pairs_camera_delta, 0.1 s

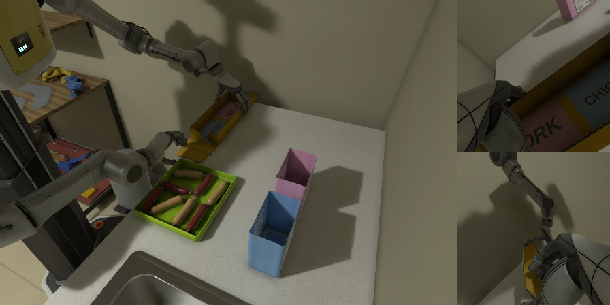R -180 -1 928, 40 29 87, 24 -95 20, 48, tips 13 18 134, 25 83 135, 6 83 135, -11 83 132. L 6 -184 1132, 1 76 65, -90 -27 33, 104, tips 9 10 131, 24 -122 129, 6 -118 132, -11 -118 128. Base. Camera 607, -1 -77 -64

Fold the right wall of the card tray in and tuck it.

R: position x=+11 y=-6 z=+17 rotation rx=-0.4 ry=+0.0 rz=+0.0 grip=-1 thumb thumb_x=+0 thumb_y=+0 thumb_z=+0 index index_x=+0 index_y=+0 index_z=+0 middle middle_x=+0 middle_y=+0 middle_z=+1 ring ring_x=+0 ring_y=+0 ring_z=+0 | L: position x=-2 y=+10 z=+6 rotation rx=+0.0 ry=+0.3 rz=+0.1 grip=-5 thumb thumb_x=-1 thumb_y=-11 thumb_z=+2 index index_x=+1 index_y=+10 index_z=+4 middle middle_x=+0 middle_y=+3 middle_z=+1 ring ring_x=+0 ring_y=+0 ring_z=+1 | base forward=+0 left=+0 turn_left=+0.0
